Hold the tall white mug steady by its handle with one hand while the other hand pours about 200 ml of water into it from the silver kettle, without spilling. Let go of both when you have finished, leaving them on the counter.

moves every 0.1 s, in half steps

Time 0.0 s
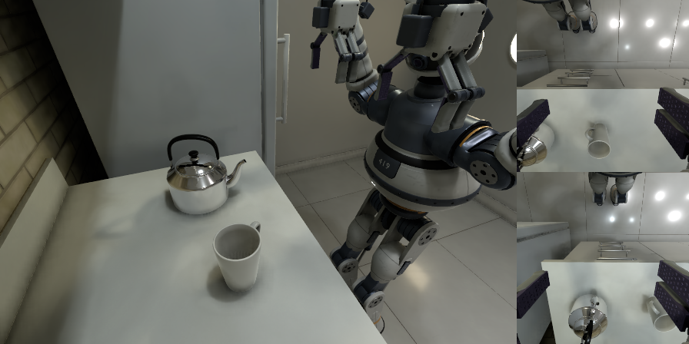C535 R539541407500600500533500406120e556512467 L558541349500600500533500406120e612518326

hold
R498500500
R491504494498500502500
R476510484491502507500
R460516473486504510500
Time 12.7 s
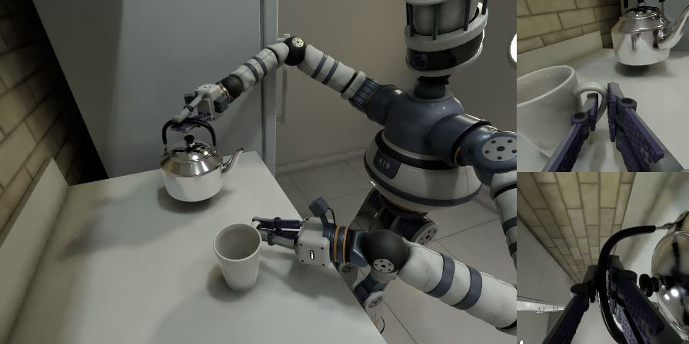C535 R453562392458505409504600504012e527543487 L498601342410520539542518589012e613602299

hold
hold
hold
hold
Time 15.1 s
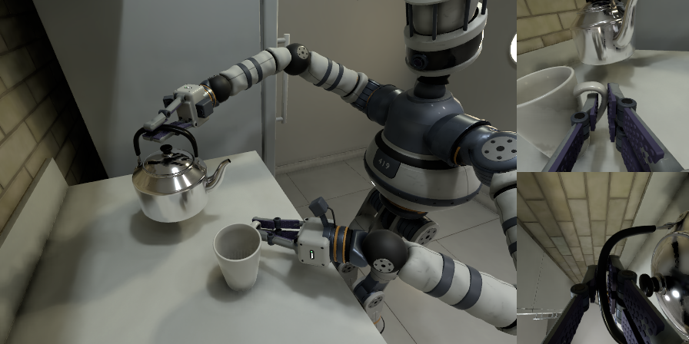C535 R448555367458505409504600504012e526543459 L498601342410520538542519589012e613602299

R504492499500506500500
R505488497500510502500
R507488495500514502500
R507490493499514504500e487518530
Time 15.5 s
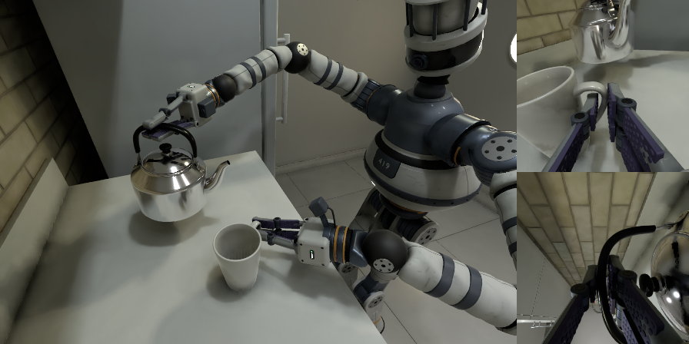C535 R448554366451505413503600504012e526543461 L498601342410520539542519589012e613602299

R516500487502510500500e476542535
R521500485502508500500e466574535
R516488487499514504500e465598527
R511478494499522508500e470602507
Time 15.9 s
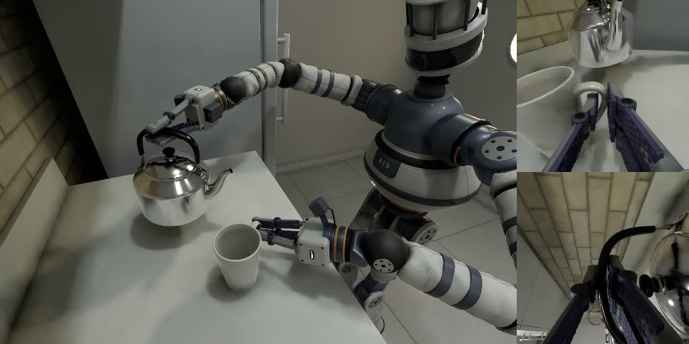C535 R450555363442506419501600507012e520555467 L498601342410520539542519589012e613602299

R507474495496530510500e482582487
R512474490496530510500e495546471
R515480482499530508500
R516484478499530508500
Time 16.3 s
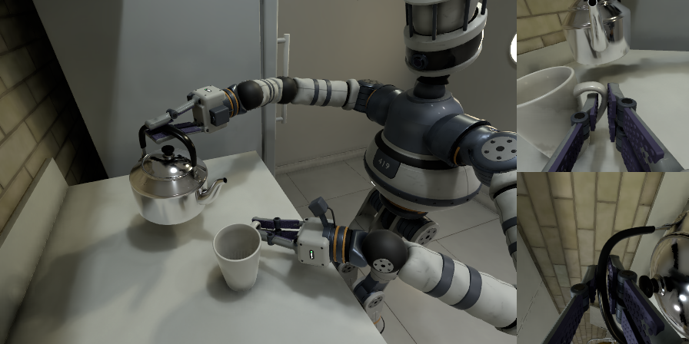C535 R451552362426503433497600507012e518567463 L498601342410520539542519589012e613602299

R516486474501528508500e510484451
R514488474503528507500e518450450
R516488474505526509500e525436449
R518486475507524509500e527444446
